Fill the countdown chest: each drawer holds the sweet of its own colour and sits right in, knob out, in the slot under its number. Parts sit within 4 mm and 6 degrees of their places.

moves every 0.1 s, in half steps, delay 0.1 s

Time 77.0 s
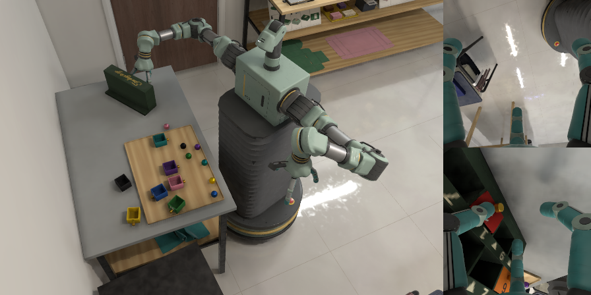C552 R400852632485593466598519507068t500458647i536521647m464521647e472800684 L567788440500600500438500578142t500582647i571459647m429459647e628763443

hold
hold
R527490515502496499500t500491500i506504500m493504500
R556482527506492498500t500490500
R593468519513482496500t500493500m494503500e551508525
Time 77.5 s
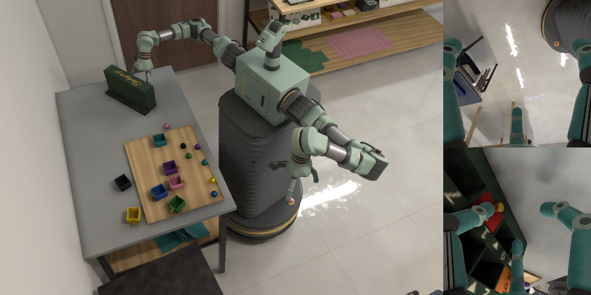C552 R402851633485593466598518508075t500454647i539523647m461523647e475801685 L567788440500600500438500578142t500582647i571459647m429459647e628763443

R612454498519474494500t500499500e542494521
R623444478523468493500e527484515
R625440465527464492500i501500500
R622440456527464492500
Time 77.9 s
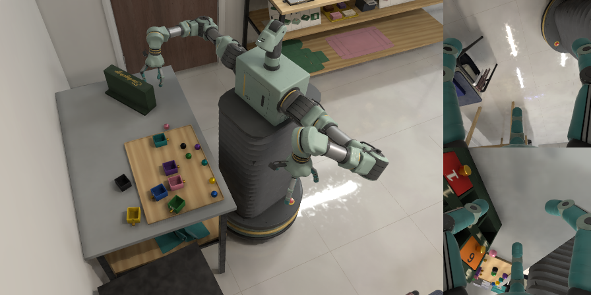C552 R422844633492597476596514525083t500450647i542525647m457525647e482799689 L567788440500600500438500578142t500582647i571459647m429459647e628763443

R614444441527464494500
R588454416526466495500
R557464389524468497500
R520478369520474496500
